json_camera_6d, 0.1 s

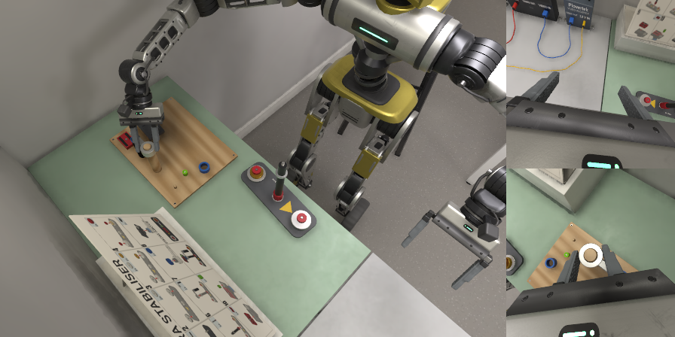R -298 -61 1035, 3 89 45, -100 5 -3, 41. L 371 195 762, -49 78 39, -70 -62 36, 110. Base. Camera 1004, 1 -49 -87
{"right": {"position": [-0.298, -0.061, 1.035], "rotation": [0.053, 0.449, -0.892, -0.998, 0.049, -0.034], "gripper": 0.041}, "left": {"position": [0.371, 0.195, 0.762], "rotation": [-0.520, 0.093, -0.849, -0.696, -0.622, 0.358], "gripper": 0.110}, "base": [0.000, 0.000, 0.000]}

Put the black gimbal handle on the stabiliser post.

{"right": {"position": [-0.298, -0.067, 1.023], "rotation": [0.053, 0.449, -0.892, -0.998, 0.049, -0.035], "gripper": 0.030}, "left": {"position": [0.371, 0.195, 0.762], "rotation": [-0.520, 0.093, -0.849, -0.696, -0.622, 0.358], "gripper": 0.110}, "base": [0.000, 0.000, 0.000]}
